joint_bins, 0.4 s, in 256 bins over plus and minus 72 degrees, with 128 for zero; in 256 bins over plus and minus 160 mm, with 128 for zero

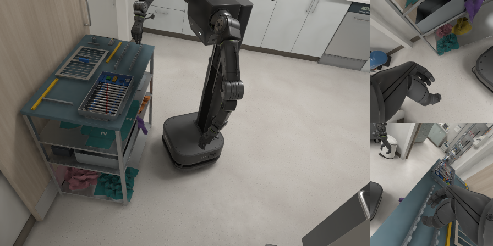R joints 92 84 -117 126 89 -37 -22, 375 -258 964, -5 -2 -100, 53 84 -4, 28, tips 13 19 105, 20 59 105, 6 59 105, -8 34 56, -18 33 50. L joints 21 56 -118 76 -48 -34 150, 141 380 596, -26 0 -97, -97 0 26, 30, tips 13 -18 105, 18 -61 105, 3 -60 105, -10 -61 102, -23 -62 92. Torso joints 803. Base. Camera 771 1208 1807, -34 -61 -72, -92 38 11

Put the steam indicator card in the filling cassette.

130 128 135 110 122 128 155 53 128 132 127 128 125 127 128 126 127 128 128 128 128 128 128 128 128 128 128 128 128 128 94 128 128 128 128 128 128 128 128 128 128 128 128 128 128 128 128 128 128 128
